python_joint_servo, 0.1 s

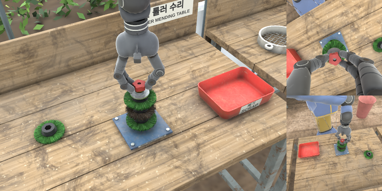R joints 124 25 -114 100 -77 28 117, 763 -88 187, 0 0 -100, 71 71 0, 28, tips 0 -26 177, 15 24 178, -15 25 178. Torso joints 540. Base. Camera 245 347 746, 56 -49 -67, -68 -73 -4
arm.servo_j([2.164, 0.436, -1.982, 1.751, -1.338, 0.490, 2.048])
arm.gripper.move(0.028)
arm.move_thumb(0.000, -0.026, 0.177)
arm.move_index(0.015, 0.024, 0.178)
arm.move_middle(-0.015, 0.025, 0.178)
torso.move(0.540)
base.move(0.000, 0.000, 0.000)

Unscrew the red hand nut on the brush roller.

arm.servo_j([2.171, 0.434, -1.991, 1.753, -1.328, 0.495, 1.754])
arm.gripper.move(0.009)
arm.move_thumb(0.000, -0.014, 0.172)
arm.move_index(0.015, 0.017, 0.176)
arm.move_middle(-0.015, 0.017, 0.175)
